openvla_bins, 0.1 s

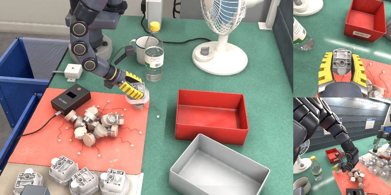R -29 -28 979, 77 43 48, 7 69 -72, 41. Camera 724, 0 -73 -68

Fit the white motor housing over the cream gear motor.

128 129 129 128 128 128 82
